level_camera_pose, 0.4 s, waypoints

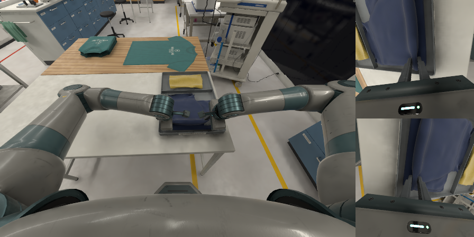R 159 545 365, -8 93 37, -5 -37 93, 19. L -45 545 364, 3 92 38, 5 38 -92, 19. Base. Head 0 54. Camera 1415, 0 82 58, 100 0 0
R540636341492593537495463593019 L489636341503592538505538408019 B500500500 E500500

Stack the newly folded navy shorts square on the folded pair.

R540636340492594533495467594034 L489636340503594534504534406037
